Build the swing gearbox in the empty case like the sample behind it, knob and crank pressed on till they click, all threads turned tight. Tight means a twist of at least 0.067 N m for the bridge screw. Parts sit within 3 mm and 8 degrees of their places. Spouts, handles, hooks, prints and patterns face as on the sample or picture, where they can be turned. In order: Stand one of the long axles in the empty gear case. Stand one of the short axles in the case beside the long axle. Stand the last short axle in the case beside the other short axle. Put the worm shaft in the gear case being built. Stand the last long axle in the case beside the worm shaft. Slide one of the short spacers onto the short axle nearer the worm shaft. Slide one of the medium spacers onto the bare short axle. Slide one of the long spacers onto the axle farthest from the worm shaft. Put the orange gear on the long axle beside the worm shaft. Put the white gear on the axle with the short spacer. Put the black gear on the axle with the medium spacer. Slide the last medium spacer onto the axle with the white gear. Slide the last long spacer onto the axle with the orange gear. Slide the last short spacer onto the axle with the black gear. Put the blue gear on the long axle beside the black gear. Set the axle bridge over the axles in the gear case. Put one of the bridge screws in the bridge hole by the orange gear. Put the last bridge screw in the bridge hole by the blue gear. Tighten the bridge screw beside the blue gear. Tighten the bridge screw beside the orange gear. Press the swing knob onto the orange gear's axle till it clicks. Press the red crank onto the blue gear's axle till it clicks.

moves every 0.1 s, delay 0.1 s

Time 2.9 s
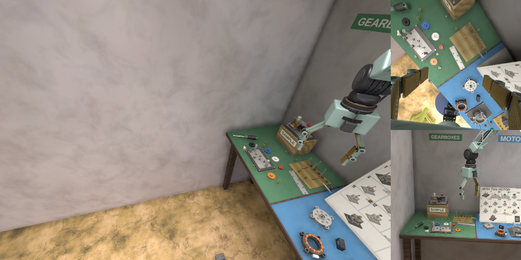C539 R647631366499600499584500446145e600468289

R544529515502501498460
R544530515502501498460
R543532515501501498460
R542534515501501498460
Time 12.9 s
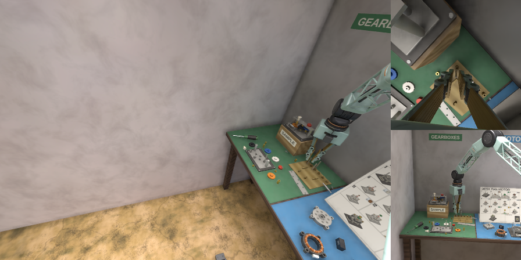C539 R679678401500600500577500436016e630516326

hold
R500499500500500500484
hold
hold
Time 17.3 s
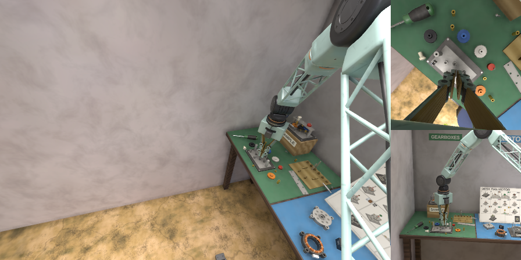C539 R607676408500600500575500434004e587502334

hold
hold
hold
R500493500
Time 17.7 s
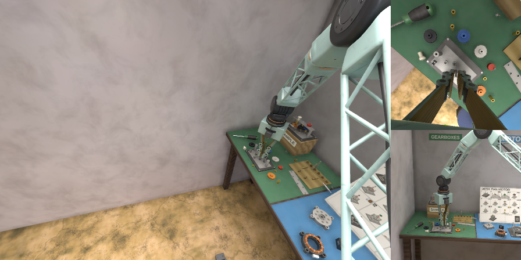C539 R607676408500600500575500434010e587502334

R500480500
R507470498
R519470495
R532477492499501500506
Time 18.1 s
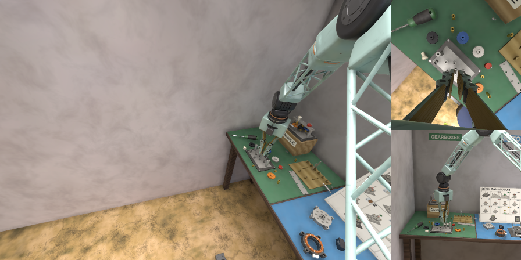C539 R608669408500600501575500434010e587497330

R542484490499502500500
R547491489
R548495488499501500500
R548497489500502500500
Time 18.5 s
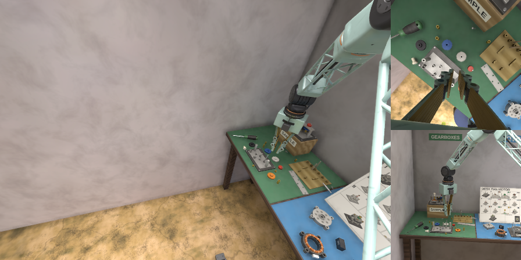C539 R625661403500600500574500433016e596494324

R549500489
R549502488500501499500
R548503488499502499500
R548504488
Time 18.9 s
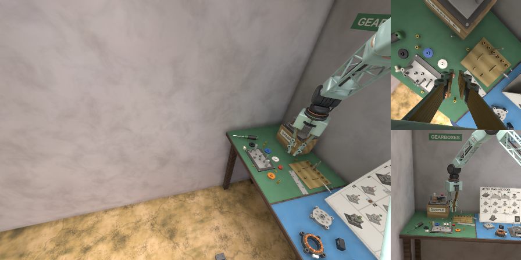C539 R646660398499600500572501431016e609496320

R548506488500501498500
R547509488500502498500
R546513489
R539517491500501499500
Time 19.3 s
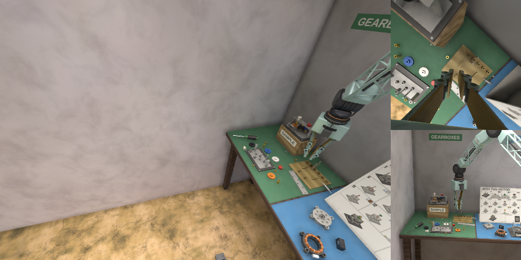C539 R668663393499600500570501429016e622501318

R527519494
R513515497500501498500
R504507499
hold
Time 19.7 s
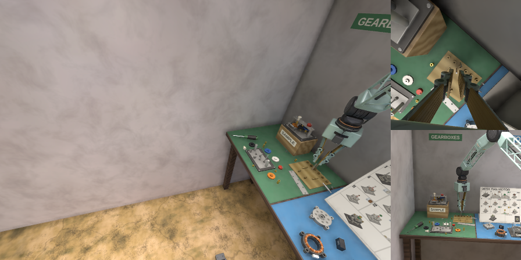C539 R680670390498600499569501428016e630507318

hold
hold
R500509500
R500518500
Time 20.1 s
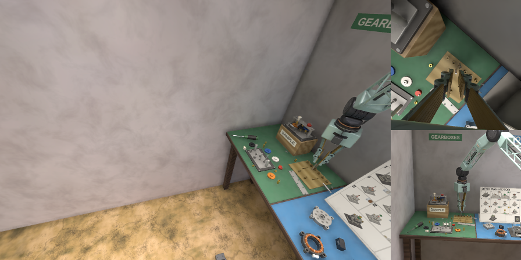C539 R680670390500600500569500428016e630507318

R501520500
R500513500
R500506500
hold
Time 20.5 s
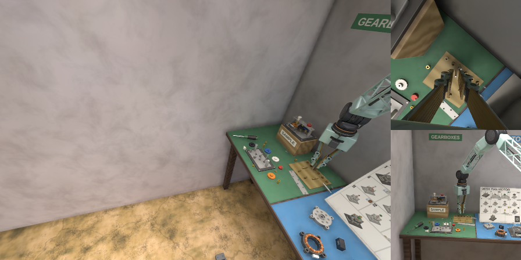C539 R680677390500600499569500428016e632511321

hold
R500500500501500500484
hold
hold
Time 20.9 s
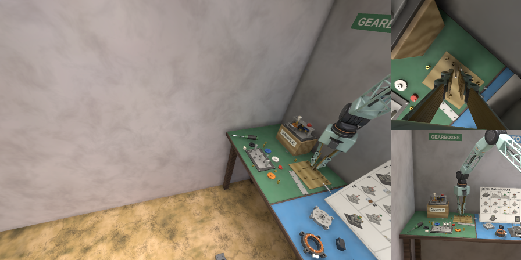C539 R680678390500600500569500428016e632511321

hold
hold
hold
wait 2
R493488502
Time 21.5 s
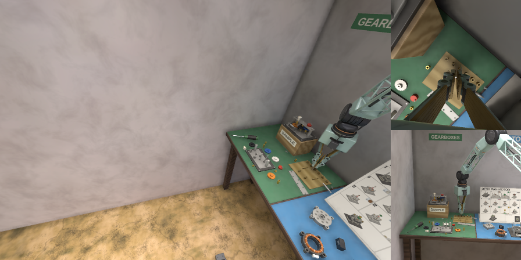C539 R680678390500600500569500428004e632511321

R484477505
R470474510
R460481515499499500500
R453486517
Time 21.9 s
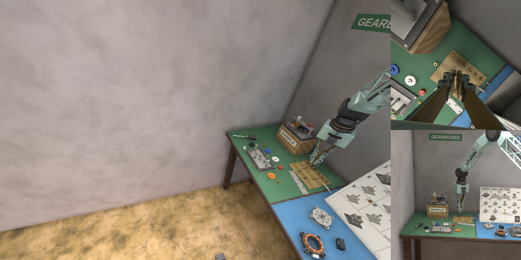C539 R673670392500600501569501428004e626505320

R451489517
R451493517
R452495517
R451496517
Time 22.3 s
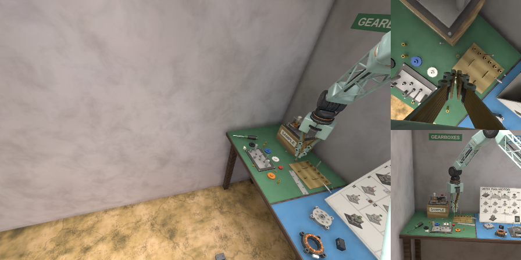C539 R652666400501600500570499428004e612500323

R451498517
R451500517
R451503517
R452507517500499501500
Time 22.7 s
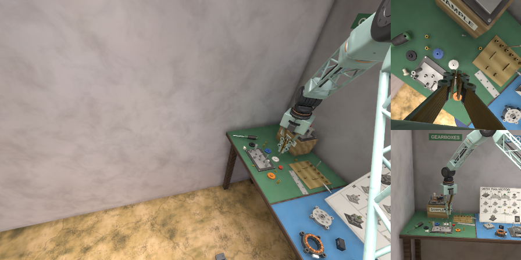C539 R630664407501600500570499428004e599499327

R455512516
R467517512
R482518507
R493512503
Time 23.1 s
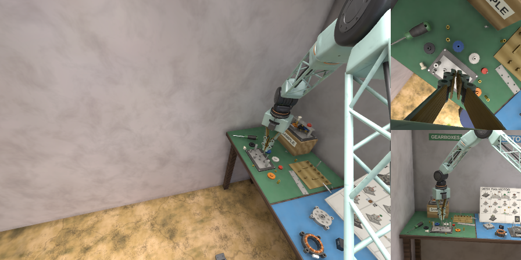C539 R612669414502600499570498429004e588502334

R499504500
R501500499501500501500
hold
hold
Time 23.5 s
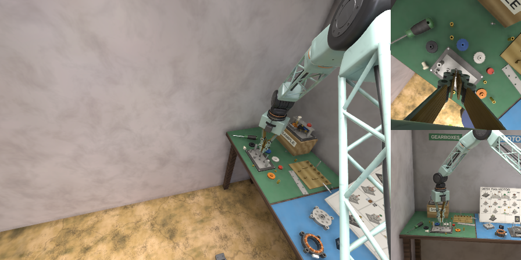C539 R610673415500600500570500429004e588504335

hold
R501501500
R501503500
R500505500
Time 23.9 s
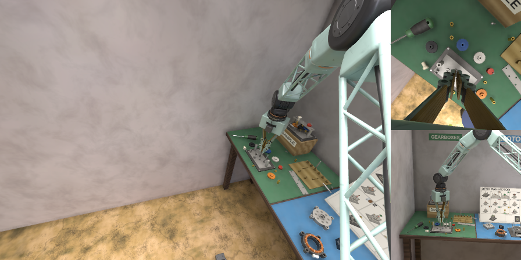C539 R610673415500600500570500429004e588504335

R500505501
R500505500
R500506500
R500506500
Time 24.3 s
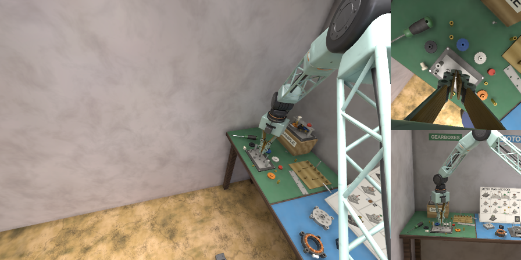C539 R610675415500600500570500429004e589505336

hold
hold
R500500500
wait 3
R500500500500500500510
R500500500500500500504
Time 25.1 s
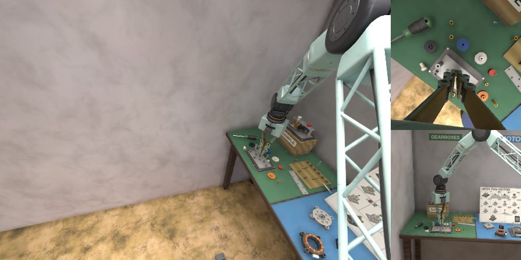C539 R610676415500600500570500429004e589506337

hold
hold
R500495500
R500482500
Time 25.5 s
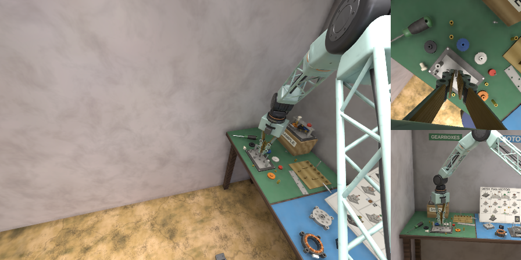C539 R610676415500600500570500429010e589506337

R505473496500498500500
R516473488499492499500
R527482479498487499510
R535490473497485499500
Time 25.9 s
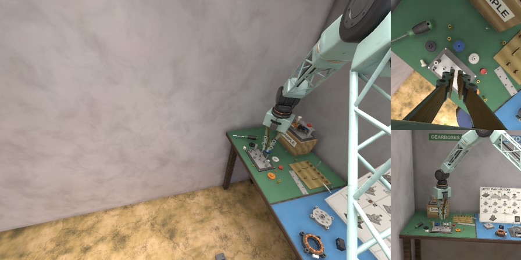C539 R615666411501600500576499435010e589500331

R540496469496484499500
R542501469496484498500
R542503468496484498500
R542505468496484498500
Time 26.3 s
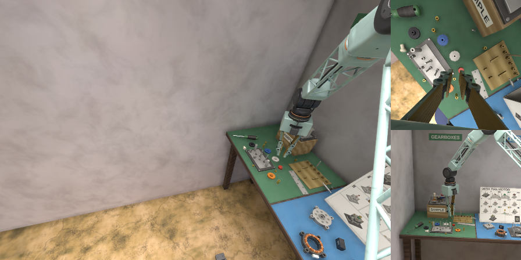C539 R632664398503600496589496455020e598496325

R542507468496484498500
R541508468496484498500
R541509469496484498500
R541510469496484498500
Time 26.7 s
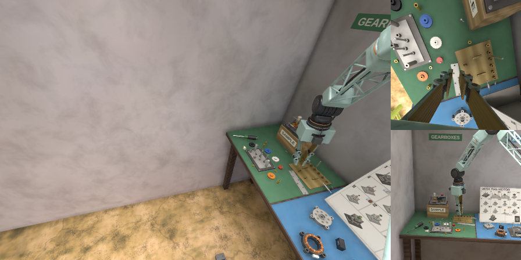C539 R650667384506600493598493479020e609495320

R540511469495484498500
R540513469495484498500
R540515470495484498500
R540518471495484499500
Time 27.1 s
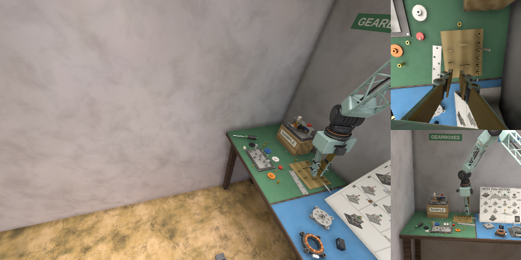C539 R668672370508599489600492504020e620497316

R535521475496485499500
R526522482497488498500
R515517490497492498500
R506510496498496498500
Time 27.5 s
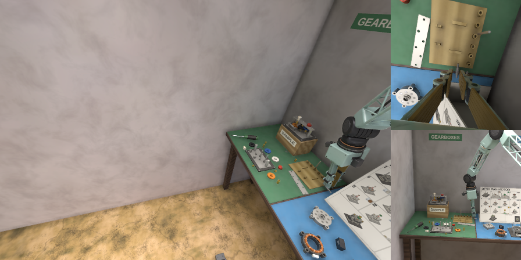C539 R682681360511599486597493525020e630503314

hold
R499499501500500499500
hold
hold
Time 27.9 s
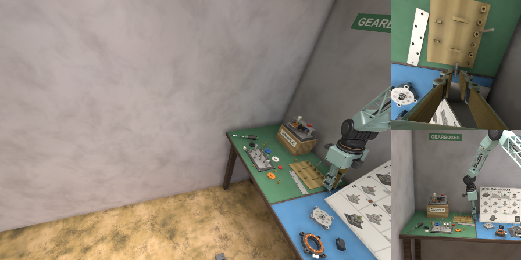C539 R682683359512598486596492527020e631504315

R501507500500499500500
R502514500500498500500
R501516500
R500511500
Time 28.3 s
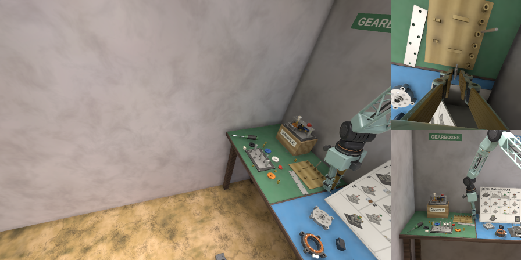C539 R683687360512598486595493529020e632507316

R500506500
hold
R501503500500500499480
hold
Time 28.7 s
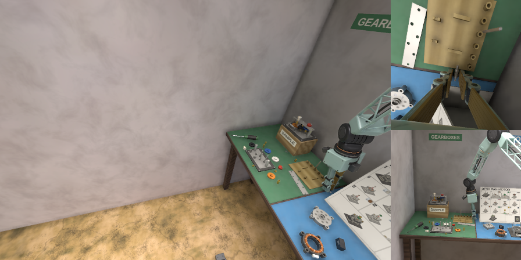C539 R683688360512598486595493529020e633508317

hold
hold
hold
hold
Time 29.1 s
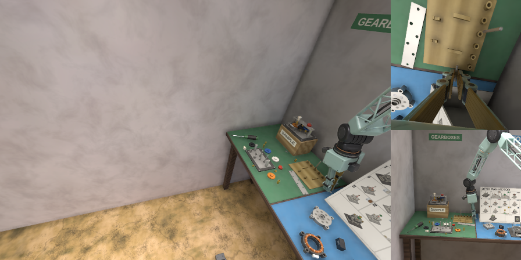C539 R683688360513598485595492529008e633508318

hold
hold
R494490506
R485480513499501500500
R473475523498501500500
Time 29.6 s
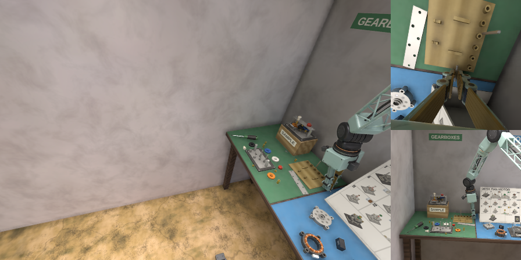C539 R681686361513598486595492529008e631507317

R467480531497501499500
R462482534496501499500
R461484534497501500500
R460486533498501500500
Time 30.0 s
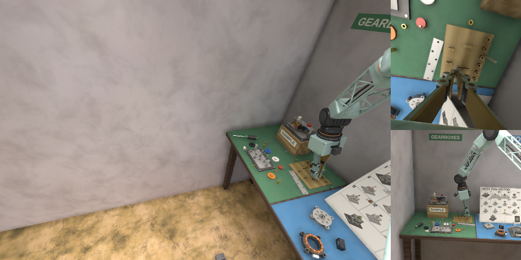C539 R666676374514597481596491528008e619504323

R459488533498501501500
R458489532498501501500
R459490531497501500500
R458490531498501500500
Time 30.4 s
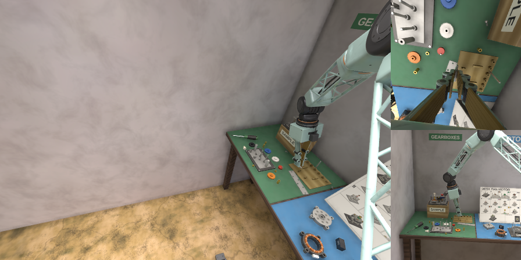C539 R648671389514596477596492526008e606505330

R457492531498501500500
R456493529498501500500
R456494528498501500500
R455495527498501500500
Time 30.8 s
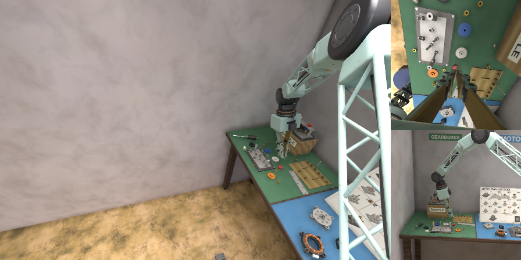C539 R629667402515595473596492525008e593509338

R454497526498501500500
R452500524498501500500
R453505522498501501500
R460518517498501501500
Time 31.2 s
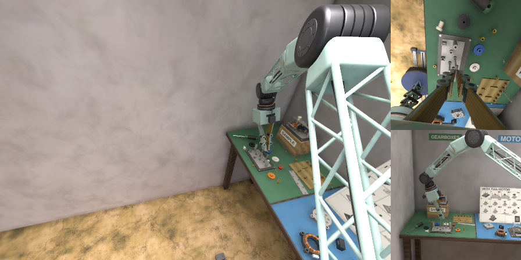C539 R608666414516594469597491524008e580515345

R471529512498501500500
R485533506
R497529502
R502517500
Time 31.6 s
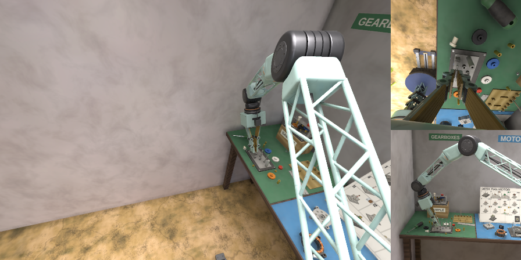C539 R597678418517592466597491524008e572527353

hold
hold
R500500500
hold
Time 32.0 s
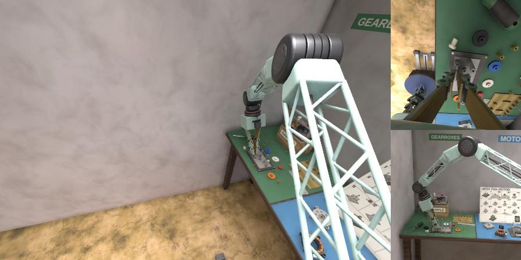C539 R598680418516593467597492523008e573528354

hold
R500501500
R500504500
R500505500
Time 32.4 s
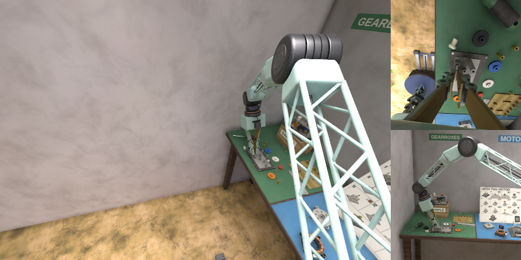C539 R598681418516593467597492523008e573528354

R500506500
R500507499
R500508499
hold
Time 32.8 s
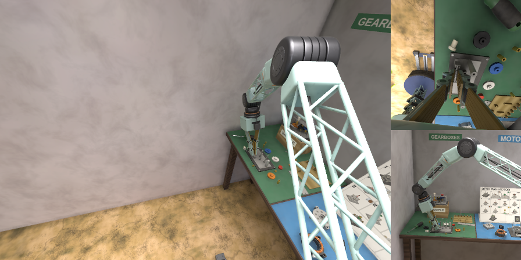C539 R597683418516593467597492523008e573530355

hold
R500500500500500500500
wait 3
R500500500500500500510
R500500500500500500506
hold
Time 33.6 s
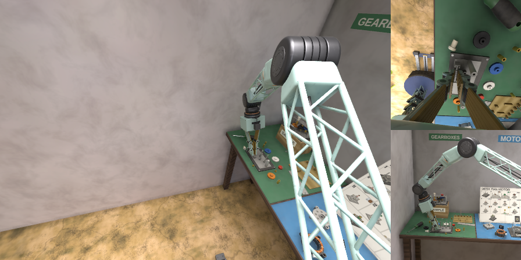C539 R597683418516593467597492523008e573530355

hold
R500496500
R499483499499500500500
R501471497
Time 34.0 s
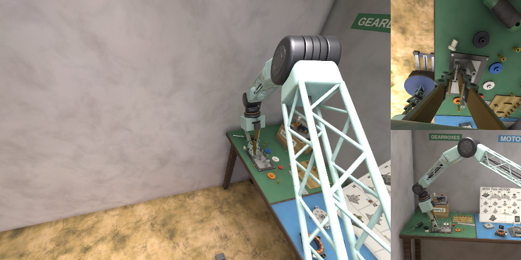C539 R597682418516593467597492523014e573529355

R511466495501500501500
R525469492503500502500
R539477488504500503500
R547484486505500503500
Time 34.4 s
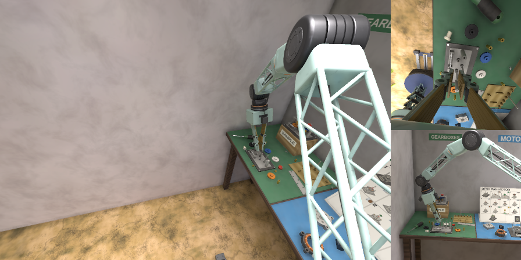C539 R605668415514594470597493523015e576519349

R552489486505500503500
R552490486505500503500
R551493486505500502500
R551494485505500502500
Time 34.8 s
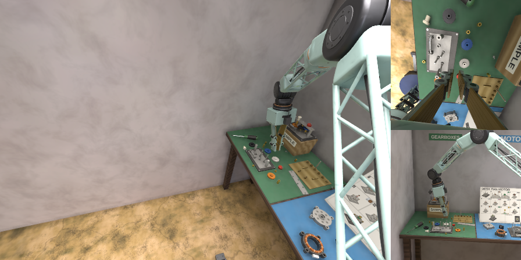C539 R627663409509597478597496523015e591510339

R551495485505499502500
R552497486505499501500
R551498486506500501500
R552499485506500502500
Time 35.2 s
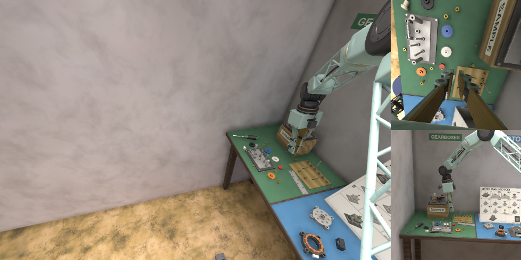C539 R650662403506599486597498523015e606505331

R552501485505500502500
R551504486505500501500
R550507486506500501500
R547509487506499501500
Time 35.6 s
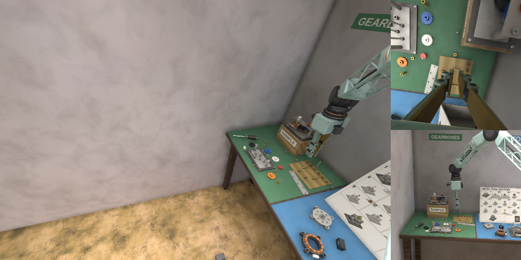C539 R673663396502600494597500523015e621505323

R536514490504499501500
R522516494503500500500
R510509498
hold
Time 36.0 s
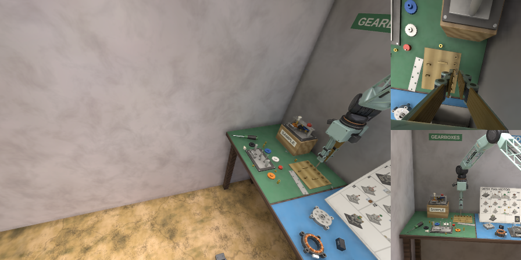C539 R686668392499600500597501524015e633509318

hold
hold
R500511500
R500520501
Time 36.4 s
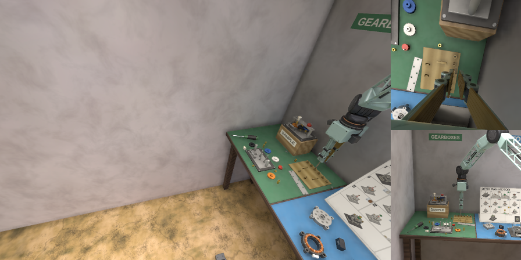C539 R687668392500600500597500524015e633509318

R500521501
R500514500
R500506500
hold
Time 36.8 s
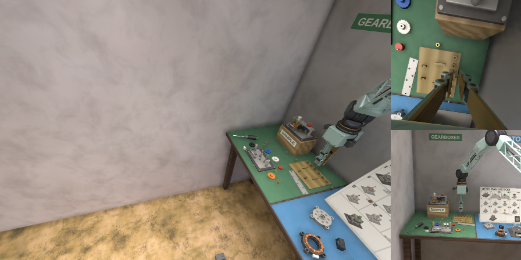C539 R687676392500600500597500524015e634513321

hold
R500500500500500500485
hold
hold
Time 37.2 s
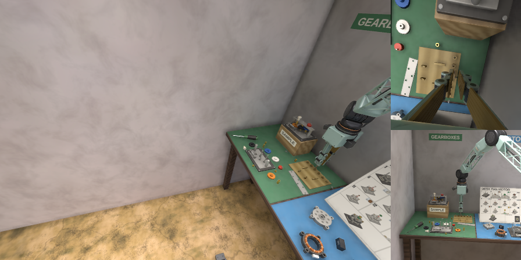C539 R687676392500600500597500524013e635514321

hold
hold
hold
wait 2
R495487504
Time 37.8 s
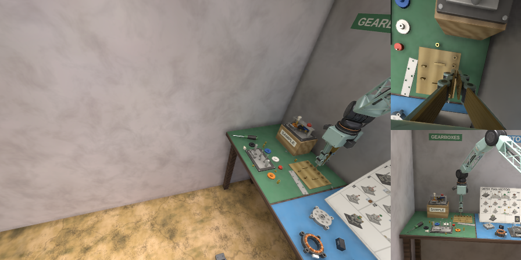C539 R687676392500600500597500524004e635514321

R488476509
R474473516
R462481522
R455487523
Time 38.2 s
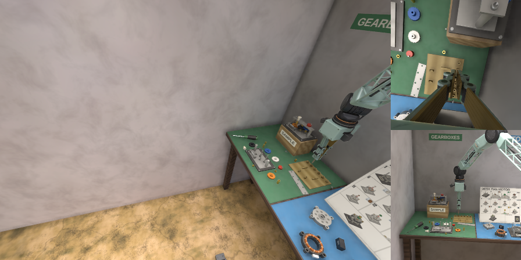C539 R678668398501600500597499524004e629509321

R453490521
R452494519500499501500
R451496517
R451497516
